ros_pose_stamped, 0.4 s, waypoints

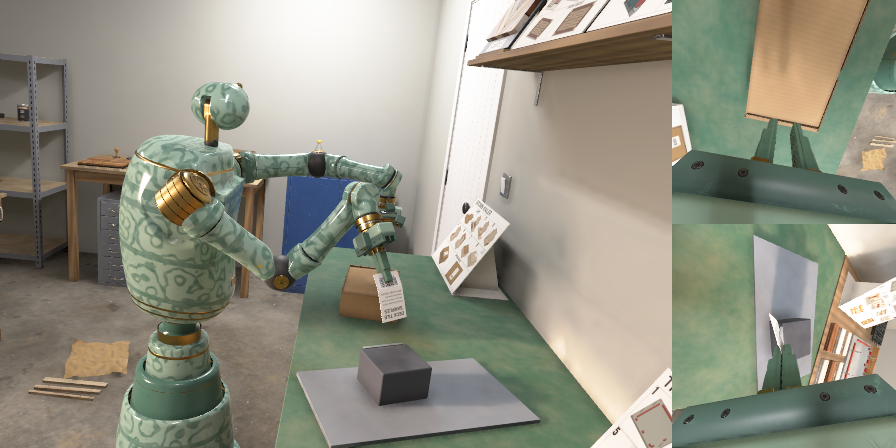R 559 -264 212, 35 -49 -80, 47 -64 61, 0. L 579 172 172, 0 -1 -100, -99 11 0, 19. Base. Camera 408 -1460 632, 2 97 -24, 100 1 10
right_pose: {position: {x: 0.5592, y: -0.2643, z: 0.2117}, orientation: {x: 0.901, y: 0.293, z: 0.097, w: 0.304}}
right_gripper: {position: 0.0001}
left_pose: {position: {x: 0.5790, y: 0.1720, z: 0.1721}, orientation: {x: 0.669, y: -0.744, z: 0.002, w: 0.005}}
left_gripper: {position: 0.0195}
base: {forward: 0.0000, left: 0.0000, turn_left: 0.000}

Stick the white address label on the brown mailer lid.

right_pose: {position: {x: 0.5559, y: -0.1219, z: 0.2029}, orientation: {x: 0.829, y: 0.441, z: 0.167, w: 0.301}}
right_gripper: {position: 0.0000}
left_pose: {position: {x: 0.6140, y: 0.1796, z: 0.1694}, orientation: {x: 0.667, y: -0.745, z: 0.003, w: 0.003}}
base: {forward: 0.0000, left: -0.0001, turn_left: 0.000}
